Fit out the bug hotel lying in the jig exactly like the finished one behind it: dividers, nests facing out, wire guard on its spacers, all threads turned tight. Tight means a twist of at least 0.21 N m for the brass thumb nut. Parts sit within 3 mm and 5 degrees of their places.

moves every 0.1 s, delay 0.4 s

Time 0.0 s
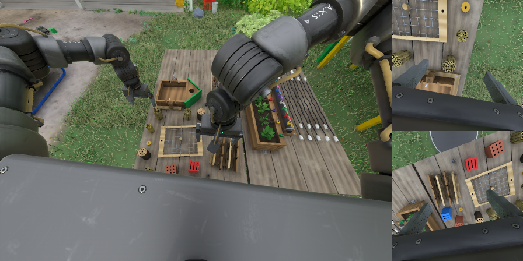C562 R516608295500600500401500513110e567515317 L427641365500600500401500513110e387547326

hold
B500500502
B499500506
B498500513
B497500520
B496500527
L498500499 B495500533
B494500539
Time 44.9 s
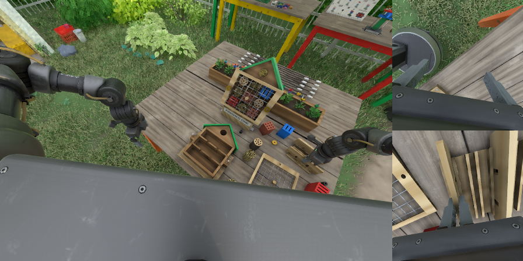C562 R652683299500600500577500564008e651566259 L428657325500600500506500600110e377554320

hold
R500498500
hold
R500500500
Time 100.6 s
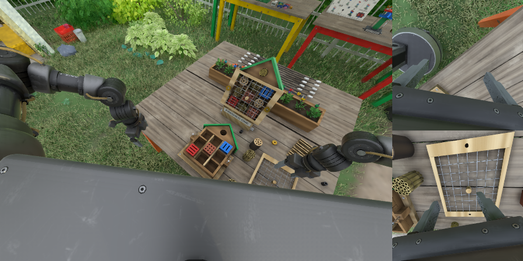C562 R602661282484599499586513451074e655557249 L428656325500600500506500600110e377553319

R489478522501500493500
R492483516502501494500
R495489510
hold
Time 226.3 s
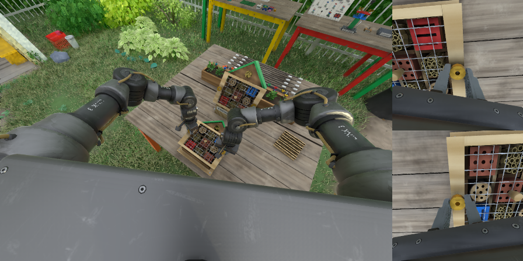C562 R537681310500600500410500544027e590581312 L488685347500600499442500581029e441580333

hold
R500501500
hold
hold
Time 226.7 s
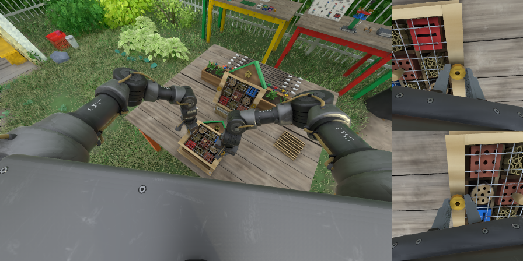C562 R537684310500600500410500545027e590583312 L488685347500600499442500581029e441580333

R500501500500523500500 L501501500500519499500
R500501500500546500500 L501501500500539499500
R500501500500557501500 L501501500500548499500e508486504
R500501500500558501500 L501501500500548499500e507489503
R500501500500559501500 L501501499500549500500e504494501
R500501500500559501500 L501500499500548500500e501500500
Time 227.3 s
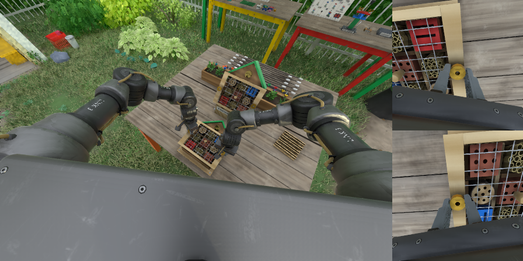C561 R537685310500600500416500554027e590584311 L488685347500600499450500586029e442579333

R500501500500560501500 L500500499499549499500e500500500
R500501500500559501500e503508494 L500500499499549499500e501499500
R500501500500558501500e501501499 L500500499500548500500e501501500
R500501499500559500500 L500500499500548500500
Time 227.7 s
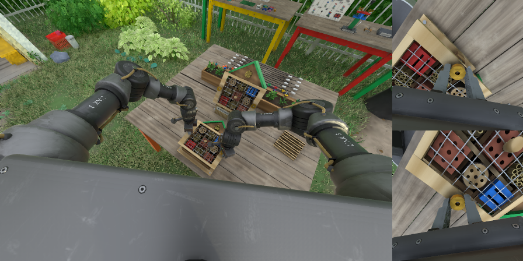C562 R537685310500600500481500598027e592590308 L488685347500600500515500599029e444575334

R500501499500558500500e500501500 L501500499499548500500e501500499
R500501499500559501500e501501499 L500500499499548500500e500502499
R500501499500558500500e499498501 L501500499499548499500e499503499
R500501499500559500500e500501499 L500500499499548500500e501501500
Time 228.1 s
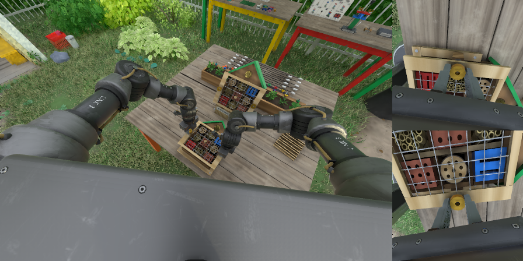C562 R537685310500600500569500573027e593593305 L488685347500600499580501560029e444574335

R500501499500558500500e500501500 L500500499500548500500e500501500
R500501499500558500500e500501499 L500500500500548499500e500499501
R500501499500559500500e499499500 L500500500499549499500e501499501
R500501499500558500500e500500500 L500500500499548500500e501500500
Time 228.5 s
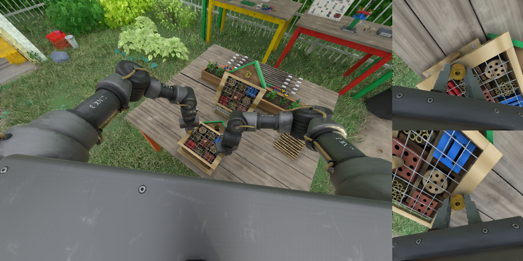C562 R537685310500600500600500508027e593593305 L488685347499600499600501503029e444575334

R500501499500558500500e500502499 L500500500500548499500e500500500
R500501499500558500500e500501500 L500500500500548499500e499500500
R500500499500559500500e500501499 L500500500499549499500e500500500
R500500499500558500500e500499501 L500500500499548500500e499501500
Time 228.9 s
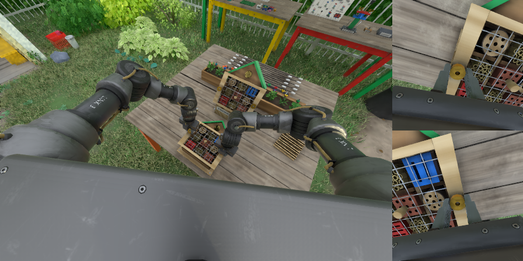C562 R537685310500600500573500432027e593593305 L488685347499600499579500439029e445575334

R500500500500558500500 L500500500499548500500e498502499
R500500500500558500500e500499500 L500500500499548500500e499501500
R500500500501558500500e501500499 L500500500499548500500e501498500
R500500500500558500500e500499501 L500500500499548499500
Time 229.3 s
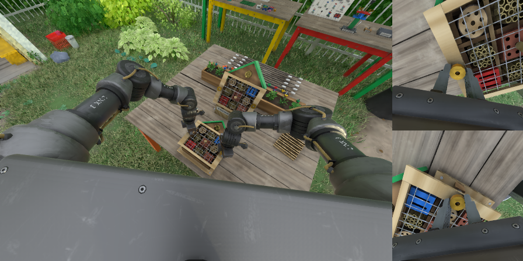C562 R537685310500600500488500401027e593593305 L488685347499600500514500401029e445575334

R500500500501559500500e501501499 L501500500499549500500
R500500500501555500500 L500500500499545500500
R500500500501535500500 L500500500500529500500
R500500500500514500500
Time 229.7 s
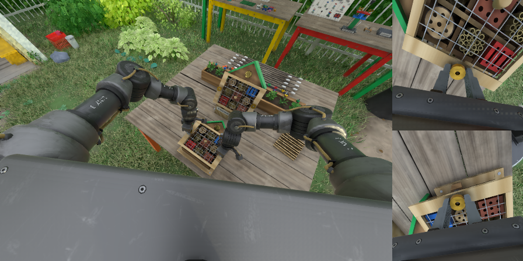C562 R537685310500600500426500433027e593593305 L488685347499600500456500410029e445575334

L500500500500502500500
hold
hold
R500500500500500500511 L500500500500500500510
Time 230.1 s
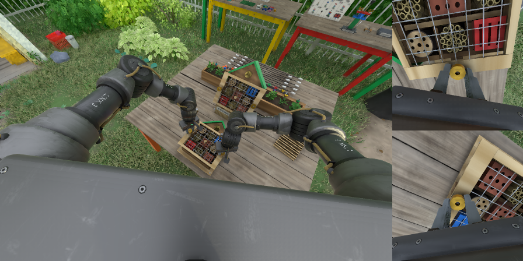C562 R537685310500600500400500498027e593595304 L488685347499600500413499450029e448571335

L500500500500500500509
hold
hold
hold
hold
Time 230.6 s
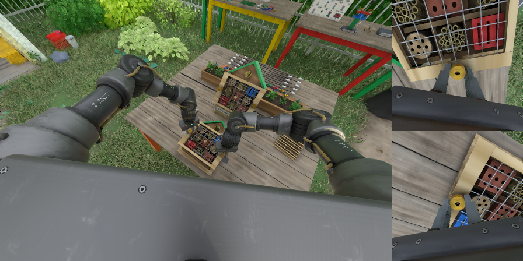C562 R537685310500600500400500500027e593595304 L488685347499600500412499452029e448571335

hold
hold
R500500500500488500500 L501499499500488500500
R500500500500467500500e499491506 L501499499500466500500
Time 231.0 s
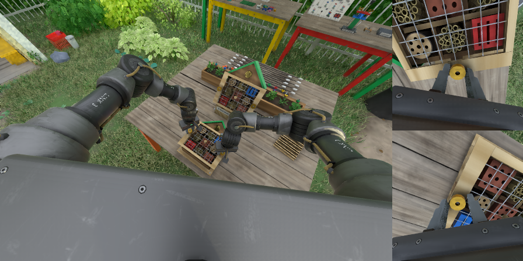C562 R537685310500600500400500500038e593595304 L488685347499600500412499452038e448571335

R500500500500451500500 L499500500500448500500
R499500500500444500500 L499501500500442500500
R499500500500443500500e496487509 L499500500501442500500
R500500499500443500500 L500500500501442500500
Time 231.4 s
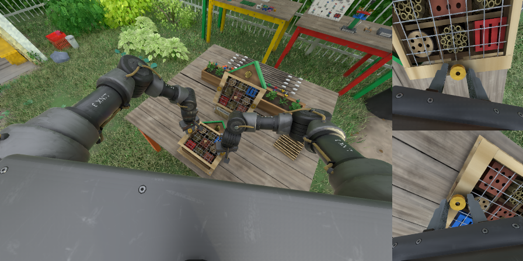C562 R537685310500600500401500488038e593595304 L489685347499600500419499442038e447571335

R501499500500444500500 L500500500500442500500
R500500499499445500500e494487508 L500500500500442500500
R500500500500445500500 L500500500500442500500
R500500500500444500500 L500500500500442500500
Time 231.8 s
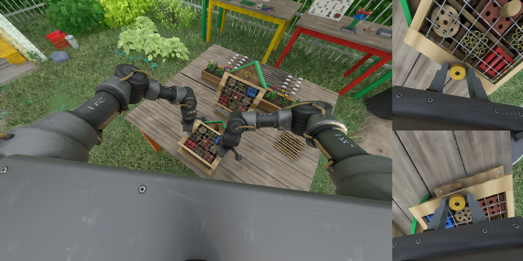C562 R537685310500600500438500421038e592590307 L488685347500600500487500401038e443577334

R500500500500444500500e492486508 L500500500501442500500
R500500500500444500500 L500500500501442500500
R500499499500444500500 L500500499500442500500
R500499500500443500500 L500500500500442500500
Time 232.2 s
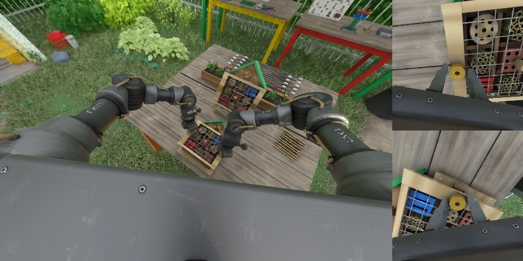C562 R537685310500600500513500401038e590584311 L488685347500600500564500423038e439584331

R500500500500443500500e496495503 L500500500500442500500
R500500500500444500500e499499501 L500501500500442501500
R500500499500445500500e500501500 L500500500500443501500e500505497
R500500500500444500500e499500500 L501500500501442500500e500500500
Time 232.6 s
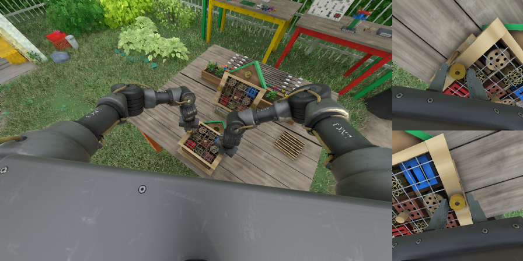C562 R537685310500600500580500440038e586579314 L488685347500600500600500496038e437590329

R500500500500444500500e500500500 L500500500501442500500e499500500
R500500500500444500500e500500500 L500500499500442500500e500500500
R500500500500444500500e500500500 L500500500500442500500e501499501
R500500500500444500500e502502499 L500500500500442500500e501500500
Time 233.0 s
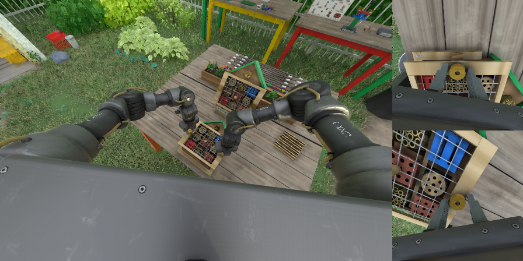C562 R537685310500600500596500527038e585578315 L488685347499600500563500578038e436594327

R500500500500444500500 L500499500500442500500e500500500
R501500500500443500500e501501499 L500499500500441500500e500499500
R500499500500444500500 L500500500501442500500e501500500
R500500500500444500500e502502499 L500500499501442500500e501500500
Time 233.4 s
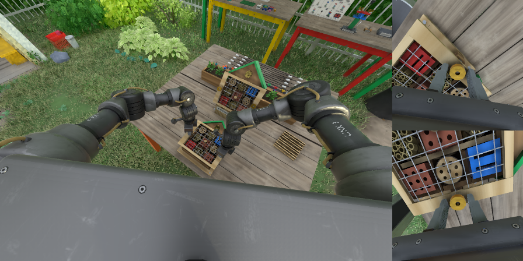C562 R537685310500600500557500582038e585577315 L488685347499600500496500600038e436594327

R499500500500455500500e502502499 L500500499500454500500
R501500499500477500500 L500500500500476500500
hold
hold
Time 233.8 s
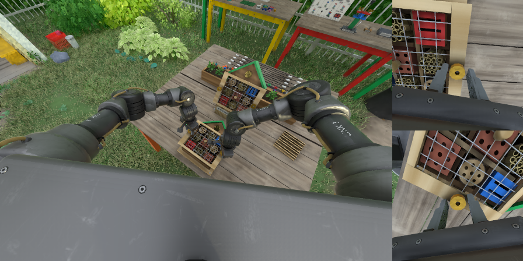C562 R537685310500600501470500595038e585577315 L488685347499600501417499556038e436594326

R499500500500500500479 L500500500500501500479
hold
R500500500
hold
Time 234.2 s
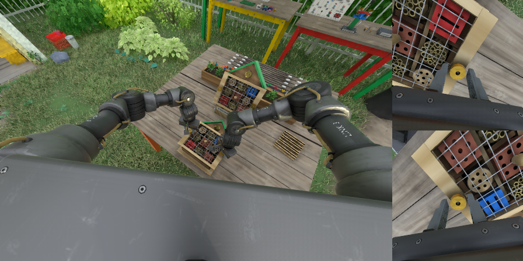C562 R537685310500600501451500587038e586578315 L488685347499600500407499537038e436595326

hold
hold
R501500500500512500500 L500500500500512500500e500494503
R501500500500532500500 L500499500500533500500
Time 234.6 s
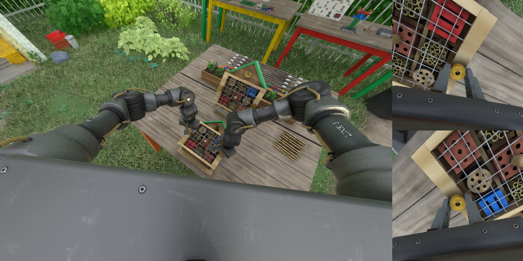C562 R537685310500600500451500587029e585578315 L488685347499600500407499537029e437595326

R501500500500547500500 L500499500499549500500
R501500500500552500500 L500499500499555500500
R501500500500553500500 L500499500500555500500
R501500499500553500500 L500499500500555500500e504485507
R501500499500554500500 L500499500500556500500
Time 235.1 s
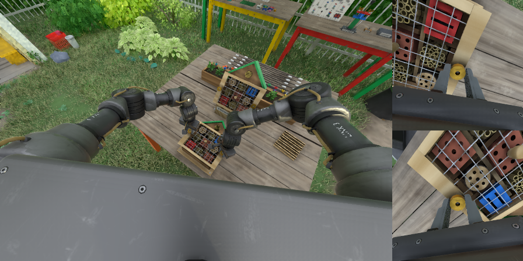C562 R537685310500600500470500595029e587579314 L489685347499600500417499555029e437593327

R501500499500553500500 L500499500500556500500
R500500499500553500500 L500499500500555500500
R500500499500553500500 L500499500500555500500e508484507
R500500499500553500500 L500499500500555500500
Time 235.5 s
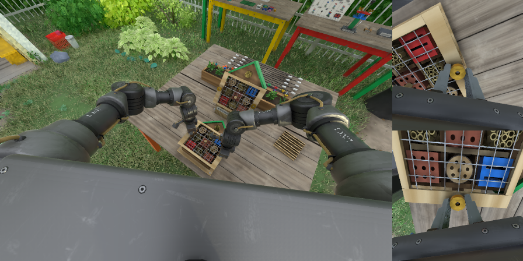C562 R537685310500600500552500586029e590586310 L489685347499600500490500600029e439586330

R500500499500552500500 L500499500500555500500
R500500499500553500500e503508494 L500499500500555500500
R500500499500553500500e501500500 L500499500500556500500
R500500499500553500500 L500499500500556501500e508490502
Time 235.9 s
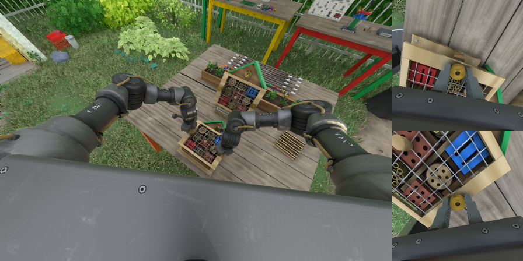C562 R537685310501600500594499535029e592590308 L488685347500600500557500582029e440582332

R500499499500553500500e500498501 L500499500500556501500e504496501
R500499499500553500500e500499501 L500499500500555500500e501499500
R499499499500553500500 L500499500500555500500e500500500
R499499499500554500500e500500500 L500499500500556500500e501499500
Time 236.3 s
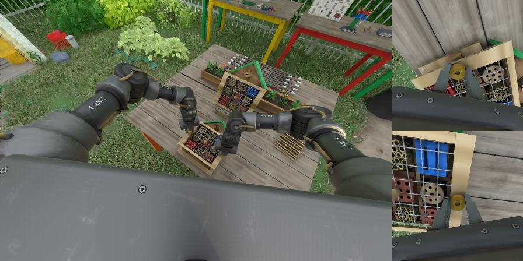C562 R537685310500600500592500462029e593593306 L488685347500600500598500518029e443576334

R499499499500554500500 L501499500500556500500e501500500
R499499499500553500500e500498502 L501499500500556500500e501500500
R499499499500553500500e500499501 L501499500500556500500e501499500
R499499500500553500500e500499501 L501499500500556500500e501499500
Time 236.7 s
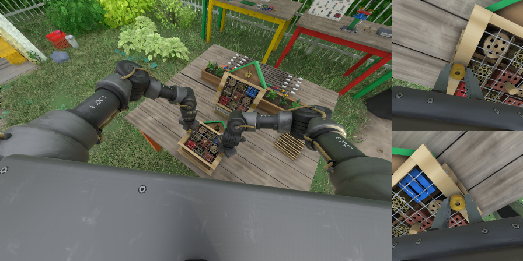C562 R537685310500600500541499409029e593593305 L488685347500600500582500442029e444575334

R499499500501553500500e500499501 L501499500499555500500e500500499
R499499500501553500500 L501499500499555500500e499500499
R499499500500553500500 L501499500499556500500e501498500
R499499500500554500500e501503498 L501499500500556500500
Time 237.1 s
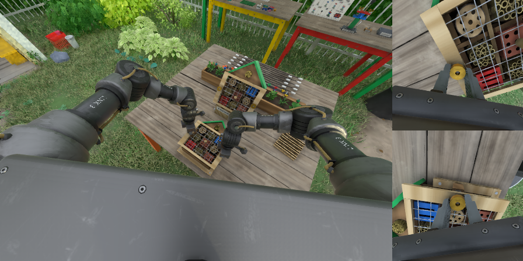C562 R537685310500600499466500406029e593593305 L488685347499600500515500401029e445575334

R500499500500554500500e500500500 L501499499500556500500
R500499500500541500500 L500498499499544500500
R500499500500521500500 L500498499499523500500
hold
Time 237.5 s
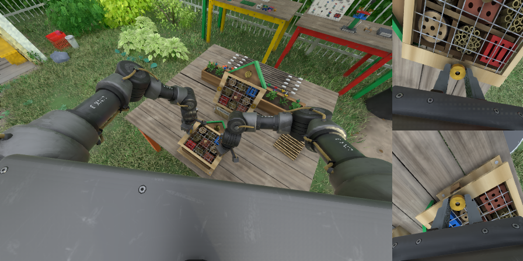C562 R537685310500600500411500454029e593594304 L488685347499600500441500419029e445575334

hold
hold
hold
hold
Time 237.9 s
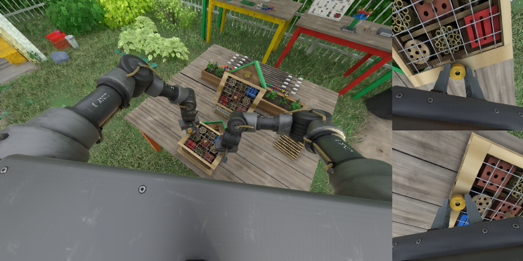C562 R537685310500600500400500509029e593595304 L488685347499600500406499467029e448571335

L501497499
hold
L501496498
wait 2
R500499500501500500510 L500496499500500500510
R500499500501500500509
L500497499
hold
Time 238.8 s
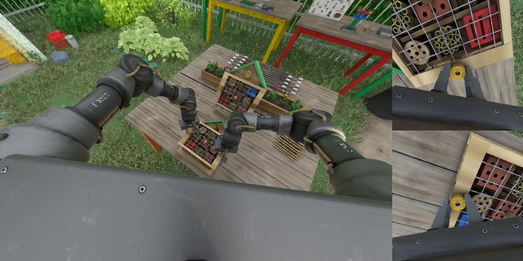C562 R537685310500600499400500510028e594595303 L488685347499600500406499467029e448570335

R500500500500493500500 L500501500500492500500
R500500500500473500500 L500501500500471500500
R500500500500456500500e497489508 L499500500500453500500
R499500500500448500500 L499500500500446500500
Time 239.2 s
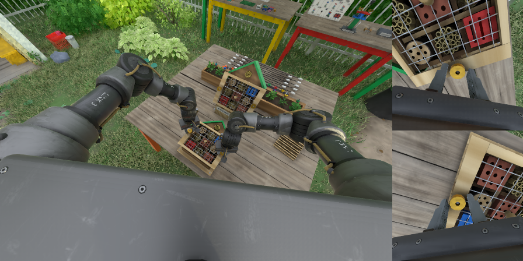C561 R537685310500600500400500510037e594595304 L488684347499600500406500467039e448570335

R500499500500447500500 L499500500500445500500
R500499500500446500500 L500500500500444500500
R500500500500447500500e496487508 L500500500500445500500
R500500500500447500500 L500500499501444500500
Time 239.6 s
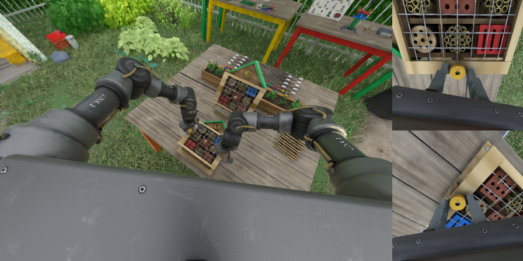C562 R537685310500600500409500459037e593592306 L488684347499600500437500423039e444574335

R500500499500447500500 L500500500501444501500
R500500499500447500500e496488507 L500500500500444500500
R500500500500447501500 L500500500500445500500
R500499500500447500500 L500500500500445500500
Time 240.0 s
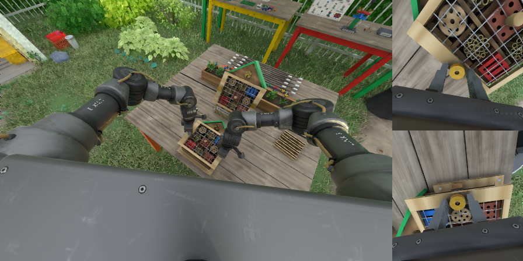C562 R537685310500600500454500411037e592588308 L488684347500600500501500400039e441579333

R500499500500447500500e491486508 L500500500500445500500
R500500500500447500500 L500500499501445500500
R500500500500447501500 L500500499501445500500
R500500499500448500500e496495503 L500500500500445500500
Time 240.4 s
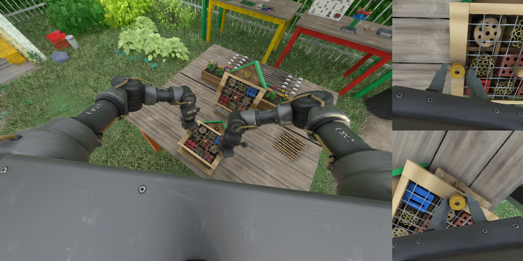C562 R537685310499600500537500407037e589582312 L488684347500600500579500439039e438587330

R500499500500447500500 L500500500500445500500
R500500500500447500500e499500501 L500500500500445500500e500505498
R500500500500447501500 L499500500500445501500e501499501
R500500499500447501500e502502499 L500499500500444500500e501499501
